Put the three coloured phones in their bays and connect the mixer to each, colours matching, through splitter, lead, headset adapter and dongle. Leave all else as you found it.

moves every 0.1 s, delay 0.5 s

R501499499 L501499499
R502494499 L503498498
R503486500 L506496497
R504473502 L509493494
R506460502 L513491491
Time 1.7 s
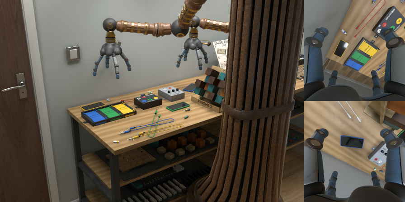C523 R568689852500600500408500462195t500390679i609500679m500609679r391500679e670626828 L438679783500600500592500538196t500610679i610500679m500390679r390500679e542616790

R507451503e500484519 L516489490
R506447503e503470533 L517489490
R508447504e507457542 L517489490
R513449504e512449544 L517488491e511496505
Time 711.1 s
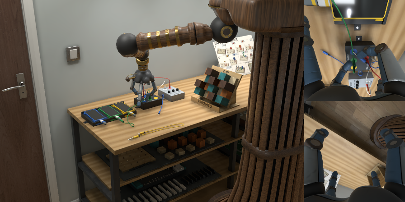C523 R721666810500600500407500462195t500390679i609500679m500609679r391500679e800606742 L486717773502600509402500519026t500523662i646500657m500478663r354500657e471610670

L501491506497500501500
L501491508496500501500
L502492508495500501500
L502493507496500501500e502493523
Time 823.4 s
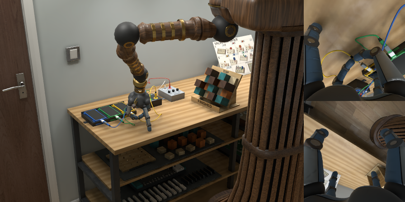C523 R721666810500600500407500462195t500390679i609500679m500609679r391500679e800605743 L479730720493599511415500447003t500510663i625500672m500488663r375500673e473590636

hold
L500500500500497500500
L500500501500494500500
L500500502
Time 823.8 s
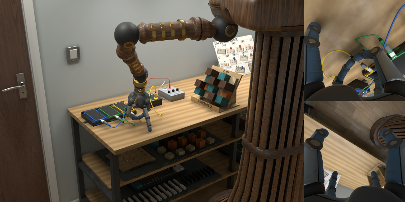C523 R721666810500600500407500462195t500390679i609500679m500609679r391500679e800605742 L479731720493599511415500447003t500511663i627500671m500489663r374500672e473590636

L500501502
hold
hold
hold
hold
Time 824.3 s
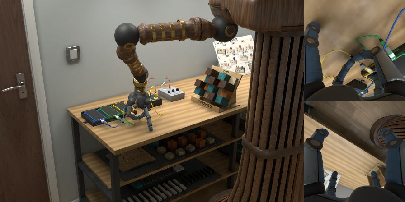C523 R721666810500600500407500462195t500390679i609500679m500609679r391500679e800605742 L479731720492599511418500443003t500511663i628500671m500489663r373500671e473591636

hold
L500501501
L500502501
L500502501
L500502501
L499502502
hold
L499501502
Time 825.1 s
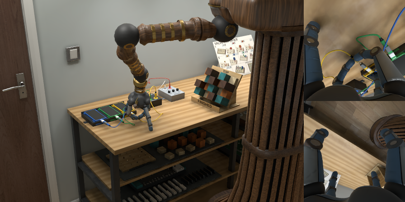C523 R721666810500600500407500462195t500390679i609500679m500609679r391500679e800605743 L479731721492599511418500443003t500511663i628500670m500489663r373500671e473592636

L499501502
L499501501
hold
hold
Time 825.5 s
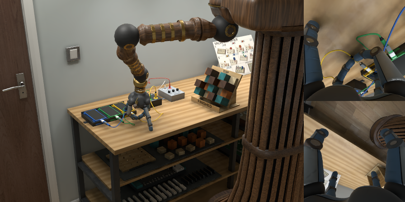C523 R721666810500600500407500462195t500390679i609500679m500609679r391500679e799605743 L479731722492599511418500443003t500511663i630500669m500489663r372501671e473592637

hold
hold
L499502501
L499503501
